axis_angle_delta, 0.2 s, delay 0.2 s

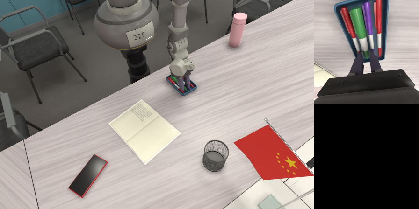R 421 57 30, 23 0 -97, -1 100 0, 23. Camera 955 -345 762, -56 25 -79, 53 84 -11

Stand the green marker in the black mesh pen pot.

position: 0.0 0.0 0.0; rotation: 0.00 0.00 -1.00 0.5; gripper: 2.0
